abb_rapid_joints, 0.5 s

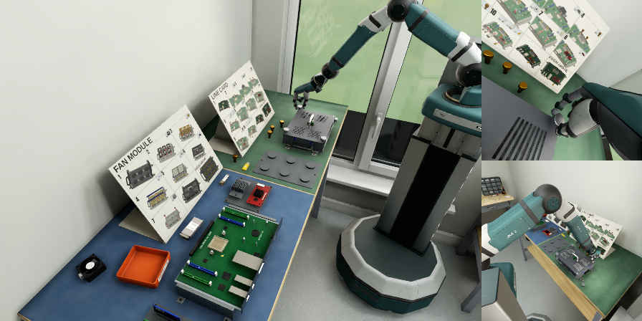R joints 81 55 94 -6 0, 173 -615 69, 0 0 -100, 16 -99 0, 1, tips 3 34 124, 28 57 125, 7 44 76. Torso joints 805. Base. Camera 1393 147 832, -57 -54 -62, -69 72 0
MoveAbsJ [81.0,54.6,94.4,-5.9,0.0], vmax, fine, tool0;
g_MoveTo 1.2;
Set_thumb [2.7,34.4,124.5];
Set_index [28.3,57.3,125.2];
Set_middle [6.6,44.0,76.0];
Set_torso [804.5];
Set_base [0.0,0.0,0.0];

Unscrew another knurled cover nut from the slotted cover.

MoveAbsJ [80.9,54.8,94.3,-6.0,0.0], vmax, fine, tool0;
g_MoveTo 15.8;
Set_thumb [14.6,24.3,124.4];
Set_index [17.3,68.1,125.2];
Set_middle [6.5,44.0,75.3];
Set_base [-0.1,0.0,0.0];
